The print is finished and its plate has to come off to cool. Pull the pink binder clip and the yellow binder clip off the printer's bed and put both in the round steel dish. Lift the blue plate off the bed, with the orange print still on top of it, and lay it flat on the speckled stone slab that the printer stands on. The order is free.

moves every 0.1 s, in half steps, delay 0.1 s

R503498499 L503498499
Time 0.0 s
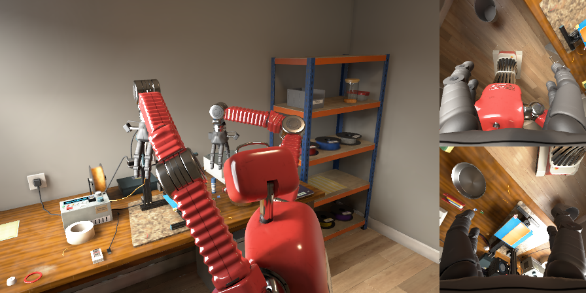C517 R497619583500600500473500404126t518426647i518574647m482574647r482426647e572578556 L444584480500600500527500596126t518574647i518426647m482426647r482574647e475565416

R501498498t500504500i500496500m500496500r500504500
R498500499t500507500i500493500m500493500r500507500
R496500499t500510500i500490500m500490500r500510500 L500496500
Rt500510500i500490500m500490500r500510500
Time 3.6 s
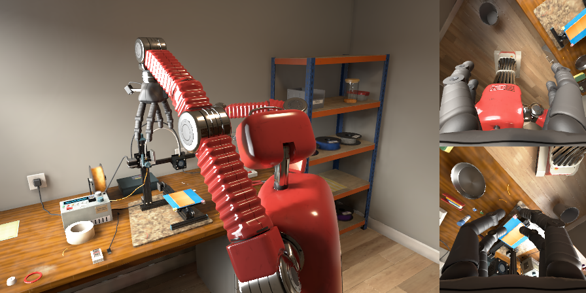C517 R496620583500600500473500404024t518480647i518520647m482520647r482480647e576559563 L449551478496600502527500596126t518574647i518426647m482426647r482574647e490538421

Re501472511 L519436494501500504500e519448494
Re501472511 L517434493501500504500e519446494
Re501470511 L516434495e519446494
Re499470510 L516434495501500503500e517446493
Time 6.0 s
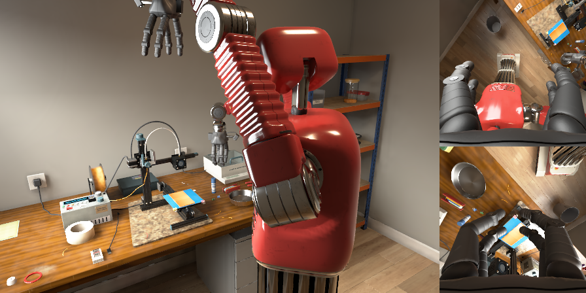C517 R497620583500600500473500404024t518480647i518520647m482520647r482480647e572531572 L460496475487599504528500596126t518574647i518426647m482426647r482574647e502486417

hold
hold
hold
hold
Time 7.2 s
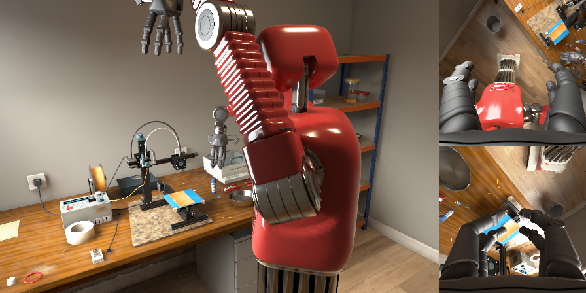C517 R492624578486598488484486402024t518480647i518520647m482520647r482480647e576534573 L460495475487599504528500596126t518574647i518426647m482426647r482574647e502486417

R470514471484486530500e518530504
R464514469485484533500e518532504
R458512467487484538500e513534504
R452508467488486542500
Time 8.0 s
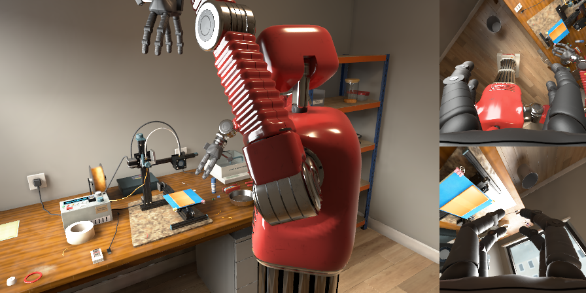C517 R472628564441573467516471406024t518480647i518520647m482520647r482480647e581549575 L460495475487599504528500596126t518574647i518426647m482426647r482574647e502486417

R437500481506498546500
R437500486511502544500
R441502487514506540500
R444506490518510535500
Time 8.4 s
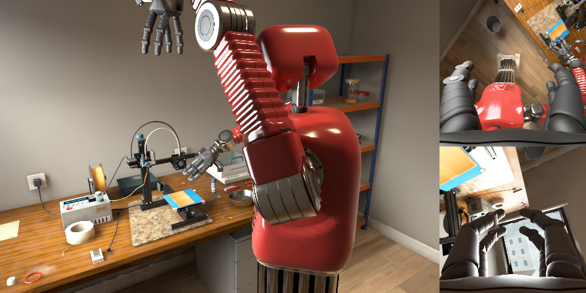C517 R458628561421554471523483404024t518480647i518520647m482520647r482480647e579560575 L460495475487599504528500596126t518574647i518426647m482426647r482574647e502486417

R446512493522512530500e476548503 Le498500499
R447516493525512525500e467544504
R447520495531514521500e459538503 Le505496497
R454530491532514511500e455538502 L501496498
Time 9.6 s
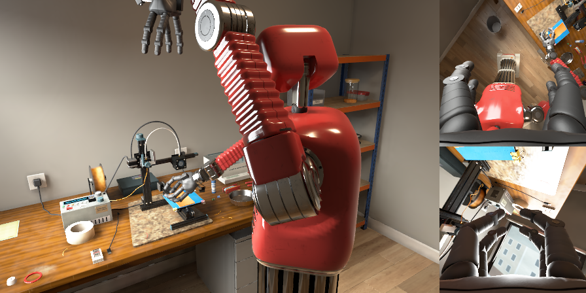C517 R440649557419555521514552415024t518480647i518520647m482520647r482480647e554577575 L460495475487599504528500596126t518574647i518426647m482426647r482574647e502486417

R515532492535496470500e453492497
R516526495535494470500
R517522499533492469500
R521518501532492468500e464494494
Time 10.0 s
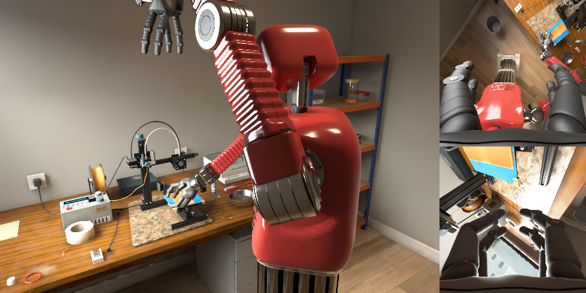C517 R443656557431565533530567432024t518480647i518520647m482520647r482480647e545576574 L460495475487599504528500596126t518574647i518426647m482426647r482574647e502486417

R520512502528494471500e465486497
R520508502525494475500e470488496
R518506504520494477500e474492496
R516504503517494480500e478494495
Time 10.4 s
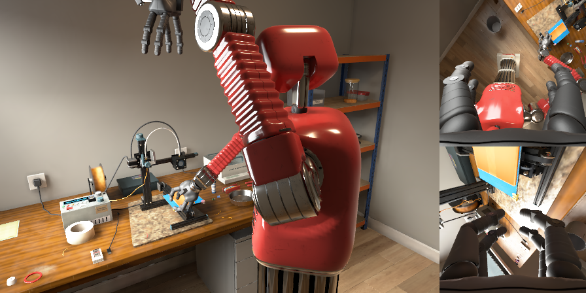C517 R448658558441569542545571446024t518480647i518520647m482520647r482480647e539574573 L460495475487599504528500596126t518574647i518426647m482426647r482574647e502486418

R513502504514496484500e482494496
R509500503510498489500e488494498
R508500503506498494500
hold
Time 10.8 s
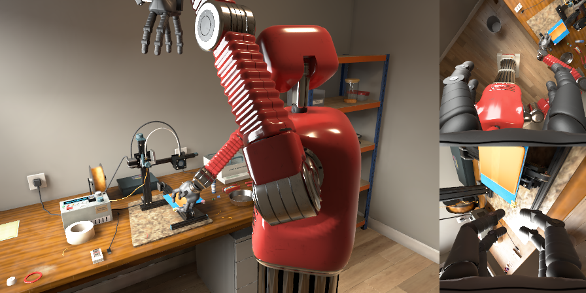C517 R450659559446571546553571453024t518480647i518520647m482520647r482480647e537573573 L460495475487599504528500596126t518574647i518426647m482426647r482574647e502486417

hold
hold
hold
hold
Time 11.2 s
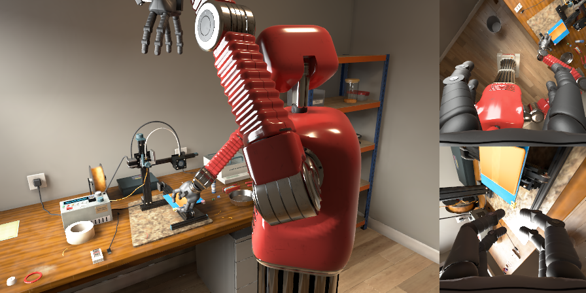C517 R450659559446571546553571453024t518480647i518520647m482520647r482480647e537573573 L460495475487599504528500596126t518574647i518426647m482426647r482574647e502486417

hold
R501502498507500504500
R499510497513500511500
R497522495520500521500
R495530496527500532500
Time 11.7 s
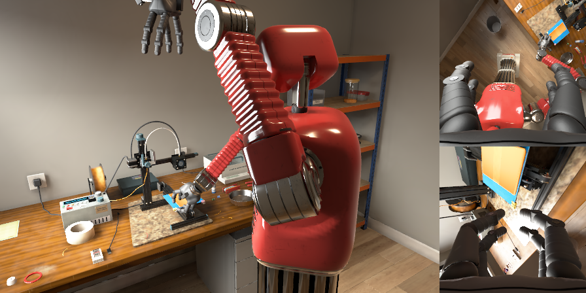C517 R449661559443565550549576458024t518480647i518520647m482520647r482480647e535577571 L460495475487599504528500596126t518574647i518426647m482426647r482574647e502486417

R494536494534500538500
R492536493536500539500
R490536492536500539500
R489534494532500536500e460574449
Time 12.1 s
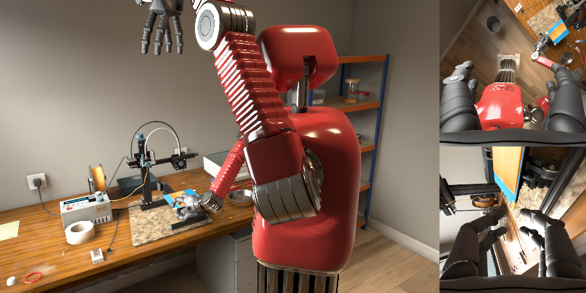C517 R447668558430535562527594477024t518480647i518520647m482520647r482480647e528592564 L460495475487599504528500596126t518574647i518426647m482426647r482574647e502486417

R489528501526500530500
R486518510517500520500
R484510518510500509500
R485502520503500503500
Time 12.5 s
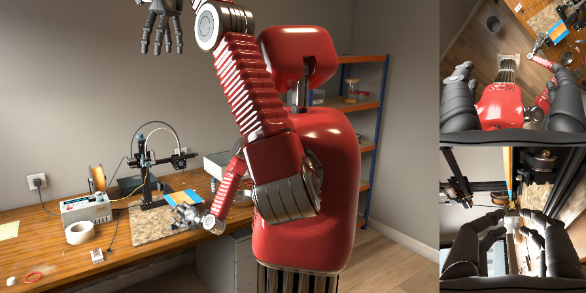C517 R444672559425511566508599492024t518480647i518520647m482520647r482480647e523601556 L460495475487599504528500596126t518574647i518426647m482426647r482574647e502486418

R488500517
R491498514
hold
hold
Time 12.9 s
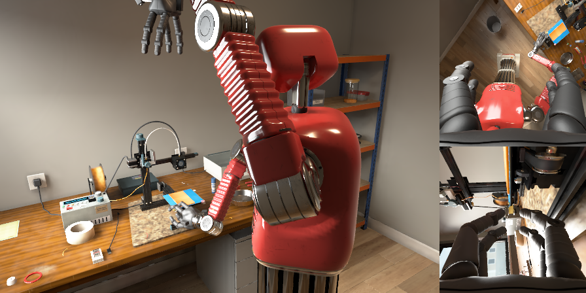C517 R442673562425510566508599493024t518480647i518520647m482520647r482480647e523601556 L460495475487599504528500596126t518574647i518426647m482426647r482574647e502486418

hold
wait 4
Rt500504500i500497500m500497500r500503500
Rt500505500i500495500m500495500r500505500
R500498500t500505500i500495500m500495500r500505500
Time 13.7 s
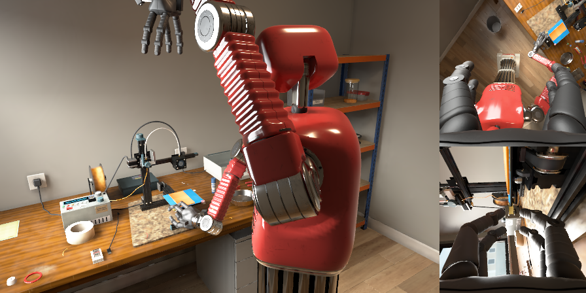C517 R442673562425510566508599493021t518482647i518519647m482519647r482481647e523601556 L460495475487599504528500596126t518574647i518426647m482426647r482574647e502486417

Rt500505500i500495500m500495500r500505500
Rt500505500i500495500m500495500r500505500
Rt500505500i500495500m500495500r500505500
Rt500499500i500495500m500495500r500505500
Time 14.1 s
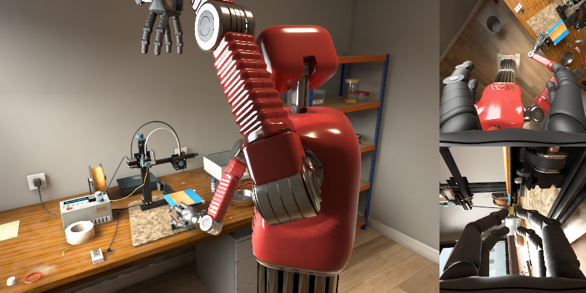C517 R442673562425510566508599493009t518487647i518513647m482513647r482487647e523601556 L460495475487599504528500596126t518574647i518426647m482426647r482574647e502486417

Ri500497500m500495500r500505500
Rt500499499i500500499m500495500r500505500
Rt500502499i500498499
Rt500513495i500484493m500486493r500514493
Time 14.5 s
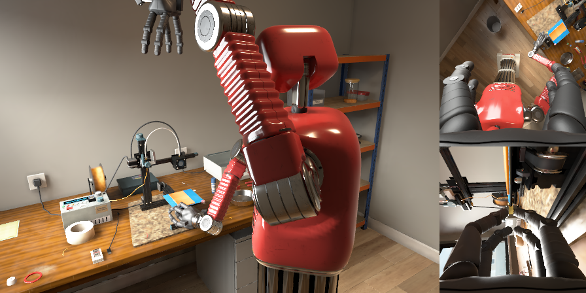C517 R442673562425510566508599493009t518485647i518511647m482508647r482492647e523601556 L460495475487599504528500596126t518574647i518426647m482426647r482574647e502486417

Rt500523489i500469483m500472482r500528482
Rt500529483i500461473m500464472r500536472
Rm500465474r500535474
Rt500528483i500463474
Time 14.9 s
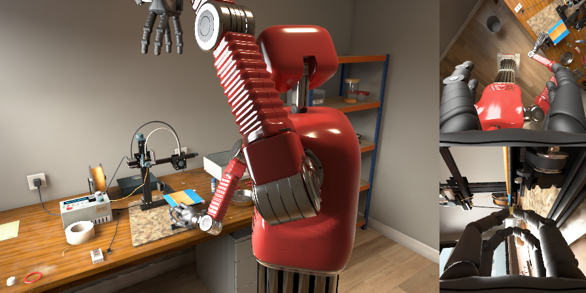C517 R441673562425510566508599493004t518488646i518508646m482505645r482495645e523601556 L460495475487599504528500596126t518574647i518426647m482426647r482574647e502486417

hold
Rt500528484i500464475
hold
hold
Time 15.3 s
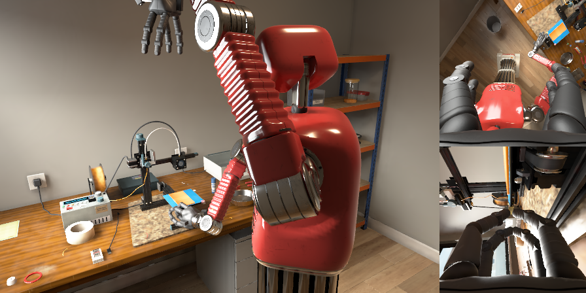C517 R442673562425510566508599493002t518489646i518507645m482505645r482495645e523601556 L460495475487599504528500596126t518574647i518426647m482426647r482574647e502486417

R504498495
R508496490
R514490484498502499500
R519480481492504497500
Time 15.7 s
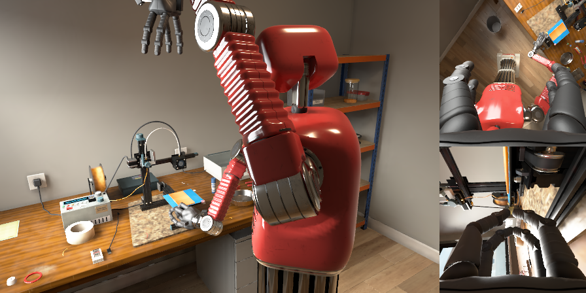C517 R443673561425511566508599493002t518489646i518507645m482505645r482495645e523601557 L460495475487599504528500596126t518574647i518426647m482426647r482574647e502486417

R526460485484510497500
R535442495476516496500
R546440513470522494500e540446545
R556452529466524493500e549444543
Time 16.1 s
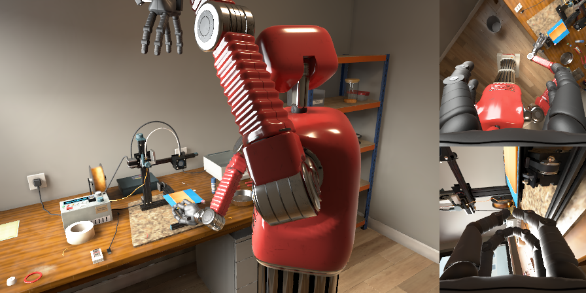C517 R449665559432522570510597479002t518489646i518507645m482505645r482495645e529593564 L460495475487599504528500596126t518574647i518426647m482426647r482574647e502486418

R568472550466528493500
R579492566468530494500
R585506574469530492500
R584510576469528492500
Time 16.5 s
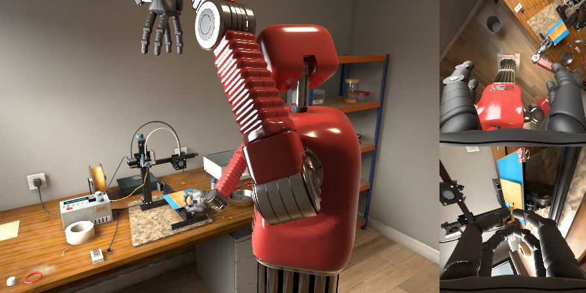C517 R463661570448542574508589456002t518489646i518507645m482505645r482495645e543584571 L460495475487599504528500596126t518574647i518426647m482426647r482574647e502485417

R588510579469530492500
R586510577470530494500
R584510576472532495500
R584510578473532493500
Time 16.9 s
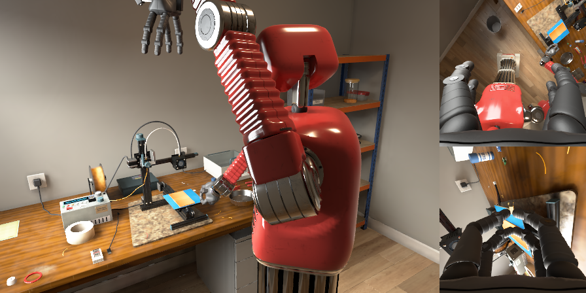C517 R481665587466560572501577436002t518489646i518507645m482505645r482495645e558576575 L460495475487599504528500596126t518574647i518426647m482426647r482574647e502485417

R584510578473534491500
R586510579476534490500
R584510576480536489500
R584512578480536489500
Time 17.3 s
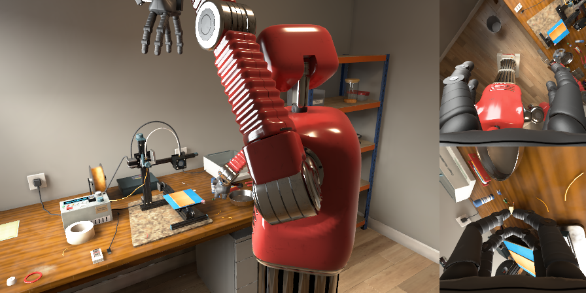C517 R499668603487574566488565425002t518489646i518507645m482505645r482495645e569570576 L460495475487599504528500596126t518574647i518426647m482426647r482574647e502485417

R584512576480536489500
R586510579480538489500
R584510576480536489500
R574510569482532490500
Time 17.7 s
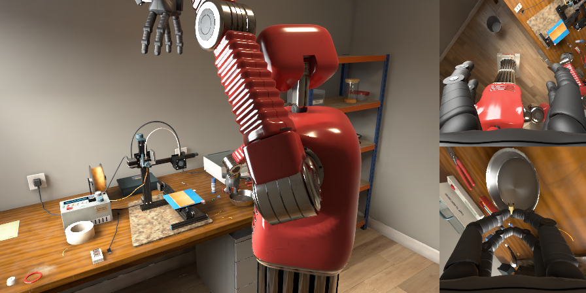C517 R517671619510583555472555421002t518489646i518507645m482505645r482495645e572567576 L460495475487599504528500596126t518574647i518426647m482426647r482574647e502485417

R556508552487526494500
R537504535491518495500
R520500517
hold
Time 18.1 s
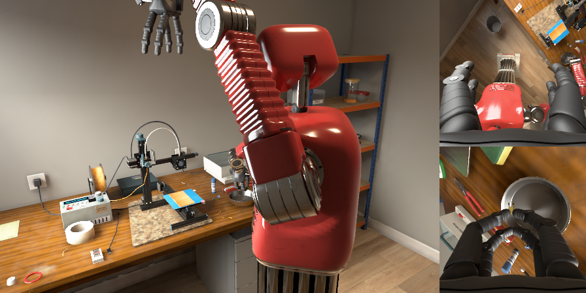C517 R527673629521587545462550422002t518489646i518507645m482505645r482495645e571568576 L460495475487599504528500596126t518574647i518426647m482426647r482574647e502485417

hold
hold
R502504501
R502512501
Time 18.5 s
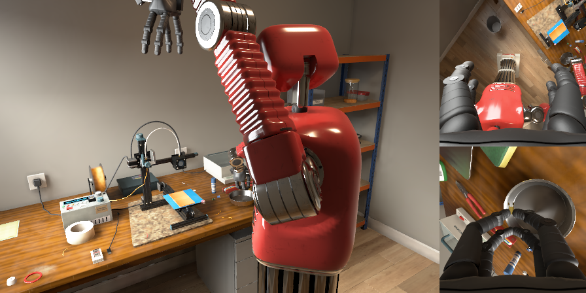C517 R528673630522587545462550422002t518489646i518507645m482505645r482495645e571568576 L460495475487599504528500596126t518574647i518426647m482426647r482574647e502485417

R504526501
R504536501e477512501
R505540504
R505538504
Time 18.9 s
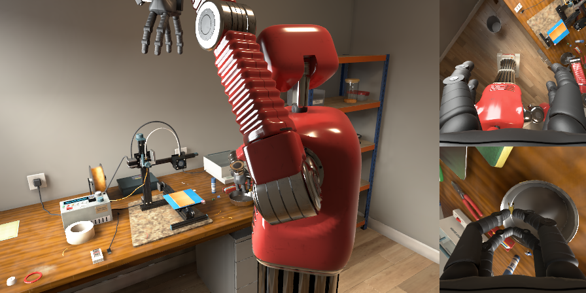C517 R529679630522587545462550422002t518489646i518507645m482505645r482495645e567571576 L460495475487599504528500596126t518574647i518426647m482426647r482574647e502485417

R506530502
R504520501t500521489i500471483m500473483r500527483
R502508501t500507497i500489495m500490495r500510495
Rt500499500i500499500m500500501r500500501
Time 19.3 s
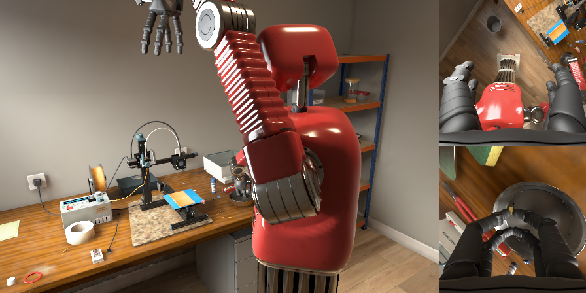C517 R530685631522587545462550422003t518489646i518508646m482505645r482495645e564574576 L460495475487599504528500596126t518574647i518426647m482426647r482574647e502485417

Ri500500499m500501500r500499500
Rt500501499i500499499
Rt500501499i500499499m500500499r500500499
Rt500499499i500501499m500502499r500498499
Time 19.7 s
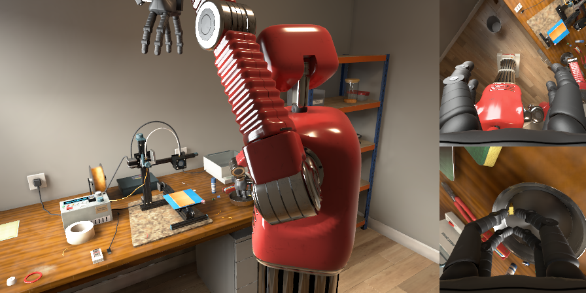C517 R530686631522587545462550422009t518486647i518511646m482507646r482493646e564574576 L460495475487599504528500596126t518574647i518426647m482426647r482574647e502485417

Rt500498499i500501499
Ri500501499m500502500r500498500
hold
Ri500502501m500504501r500496501
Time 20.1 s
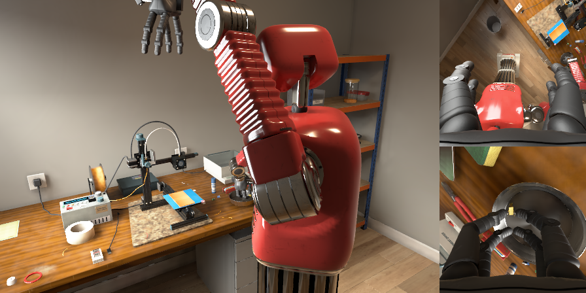C517 R530686631522587545462550422012t518484646i518512645m482509645r482491645e564574576 L460495475487599504528500596126t518574647i518426647m482426647r482574647e502485417

Rt500500501i500503501m500506501r500494501
Rt500501501
hold
Rm500502500r500498500
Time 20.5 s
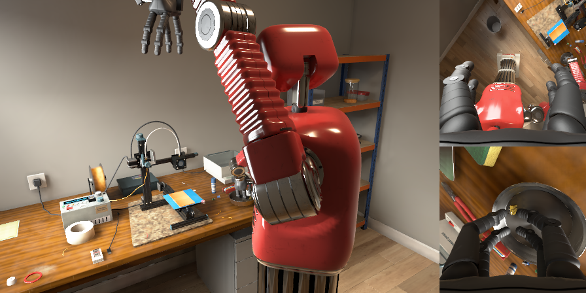C517 R530686631522587545462550422015t518484646i518515646m482514646r482486646e564574576 L460495475487599504528500596126t518574647i518426647m482426647r482574647e502485417

Ri500501500
R502496501
R503486499500498500500
R501472498499496502500
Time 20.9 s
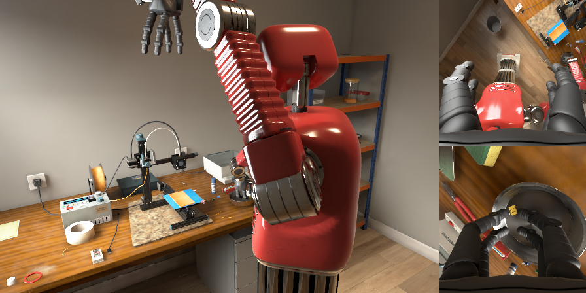C517 R530685631522587545462550422015t518485646i518515646m482515646r482485646e565573576 L460495475487599504528500596126t518574647i518426647m482426647r482574647e502485417

R494452492499490502500
R487440483501482503500t500498500i500502500m500502500r500498500
R468444462503470503500t500496500i500504500m500504500r500496500
R448454441505462504500t500496500
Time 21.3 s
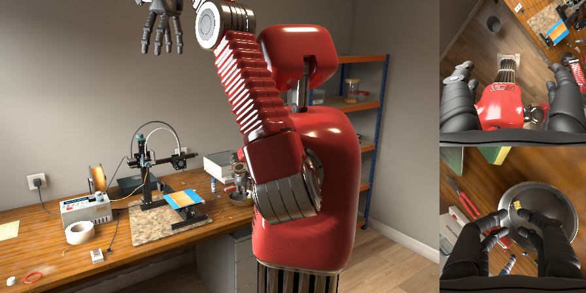C517 R528676628516587547469550419017t518484646i518516646m482516646r482484646e573567576 L460495475487599504528500596126t518574647i518426647m482426647r482574647e502485417

R430464424506456502500
R424470418505454504500
R419472412507450504500
R423474414509452503500
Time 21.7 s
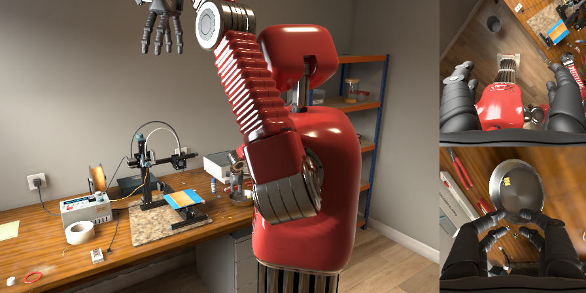C517 R513669613498585553494553415023t518480646i518519646m482519646r482481646e576565576 L460495475487599504528500596126t518574647i518426647m482426647r482574647e502485417

R423472414511452504500
R419472412512452502500
R423474416516454501500
R421474415518454502500
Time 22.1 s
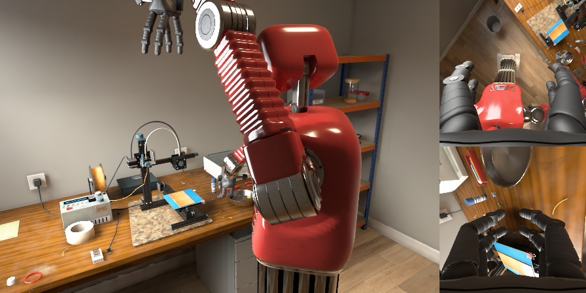C517 R496663595478580556522560423023t518480646i518519646m482519646r482481646e572567576 L460495475487599504528500596126t518574647i518426647m482426647r482574647e502485417

R426476419518456504500e461514504
R429476422516460503500
R446480440512470502500
R466488462508480501500
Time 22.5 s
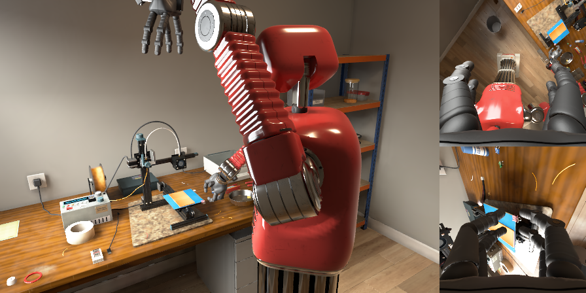C517 R481658578460572556541569440023t518480646i518519646m482519646r482481646e564570577 L460495475487599504528500596126t518574647i518426647m482426647r482574647e502486418

R485492482504488501500
hold
hold
hold
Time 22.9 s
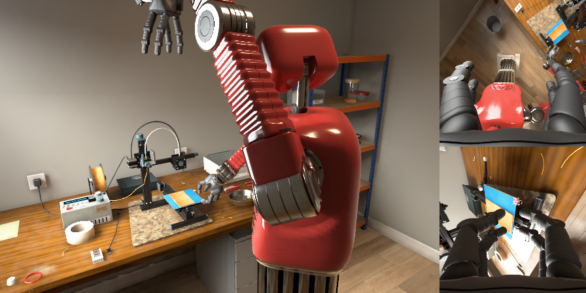C517 R478657575455571555545571445023t518480646i518519646m482519646r482481646e564570576 L460495475487599504528500596126t518574647i518426647m482426647r482574647e502486418

hold
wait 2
R502504501507502504500
R502512501514502509500
R501524498523500518500
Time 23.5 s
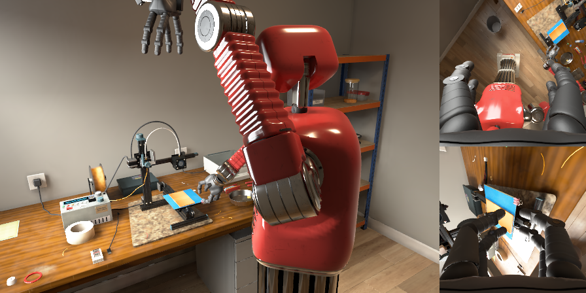C517 R478658575455570556544572446023t518480646i518519646m482519646r482481646e563571576 L460495475487599504528500596126t518574647i518426647m482426647r482574647e502486418

R501532498534500526500
R501540496540500532500
R499542497542500533500
R499542497542498533500
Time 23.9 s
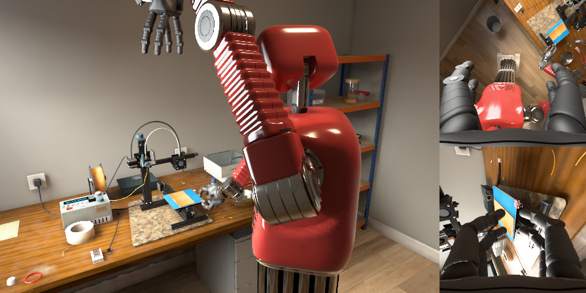C517 R477665575444544570527590466023t518480646i518519646m482519646r482481646e553585573 L460495475487599504528500596126t518574647i518426647m482426647r482574647e502486417

R498538499539498530500
R496528505529500522500
R492520512520500515500
R487510521510500509500
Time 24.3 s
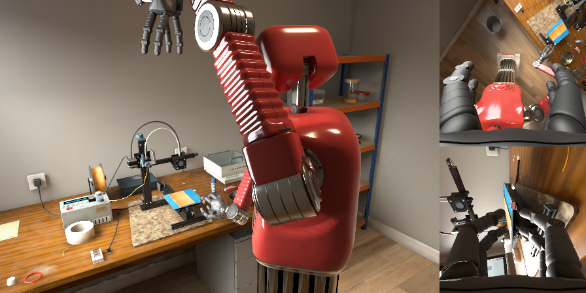C517 R476671576438514577509599489023t518480646i518520646m482519646r482481646e546598566 L460495475487599504528500596126t518574647i518426647m482426647r482574647e502486418

R486504525503500503500
R489500520
R494500513
R496498505
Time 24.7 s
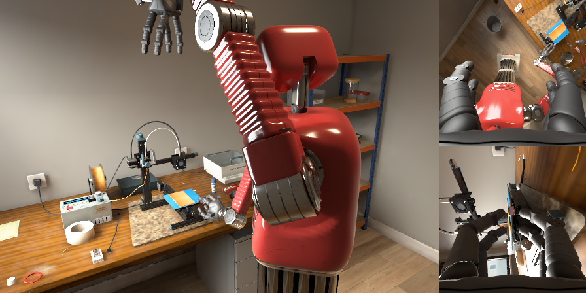C517 R474673580437510577507599492023t518480646i518520646m482519646r482481646e545599566 L460495475487599504528500596126t518574647i518426647m482426647r482574647e502486417

hold
hold
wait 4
Rt500503500i500497500m500497500r500503500
Rt500505500i500496500m500496500r500504500
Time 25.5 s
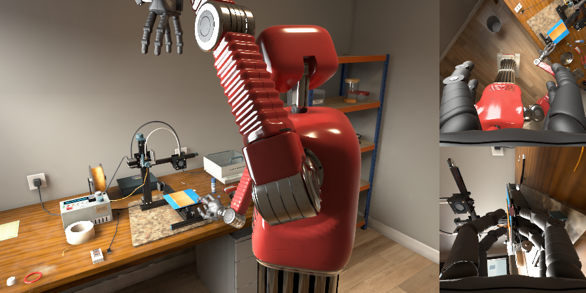C517 R473673581437511577507599492022t518481646i518519646m482519646r482481646e545599566 L460495475487599504528500596126t518574647i518426647m482426647r482574647e502486418

Ri500496500
Rt500505500i500496500m500496500r500504500
Rt500505500i500496500m500496500r500504500
Rt500505500i500496500m500496500r500504500
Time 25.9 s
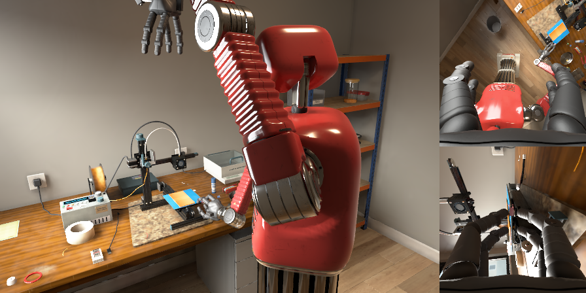C517 R473673581437511577507599492011t518487647i518514646m482514646r482486646e545599566 L460495475487599504528500596126t518574647i518426647m482426647r482574647e502486418

Rt500499500i500496500m500496500r500504500
Rt500499500i500496500m500496500r500504500
Ri500501500m500496500r500504500
Ri500501500m500496500r500504500
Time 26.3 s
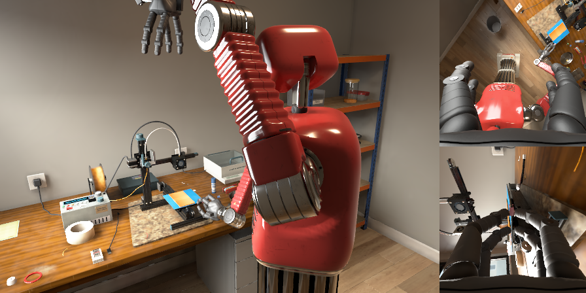C517 R473673581437511577507599492009t518486647i518512647m482510646r482490646e545599566 L460495475487599504528500596126t518574647i518426647m482426647r482574647e502486418

Rm500496500r500504500
Rm500496500r500504500
Rt500507498i500491497m500492497r500508497
Rt500518492i500476488m500478487r500522487
Rt500527485i500464477m500466476r500534476
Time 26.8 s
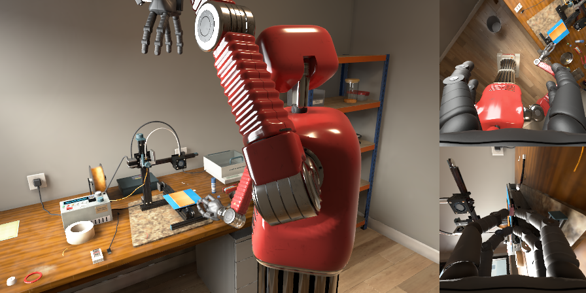C517 R473673581437511577507599492007t518488647i518511646m482506646r482494646e545599566 L460495475487599504528500596126t518574647i518426647m482426647r482574647e502486418

Rt500528483i500463474m500464473r500536473
Ri500463475
Ri500465477
Ri500466478m500465475r500535475
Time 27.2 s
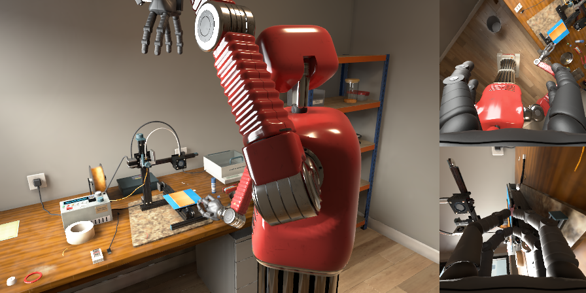C517 R473673581437511577507599492002t518490646i518508644m482505645r482495645e545599566 L460495475487599504528500596126t518574647i518426647m482426647r482574647e502486418

hold
hold
R504498495
R507498492
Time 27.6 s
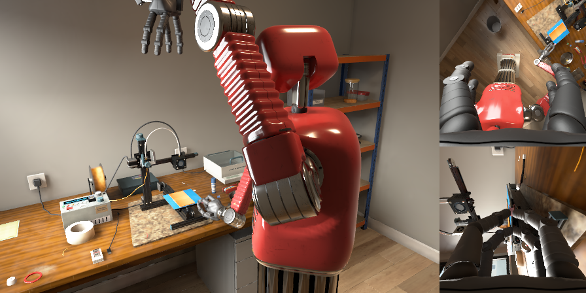C517 R473673581437511577507599492002t518490646i518508644m482505645r482495645e545599566 L460495475487599504528500596126t518574647i518426647m482426647r482574647e502486418

R513494485498502499500
R520488483494504498500e504490506
R532474494486508498500e520470517
R542462507478512497500
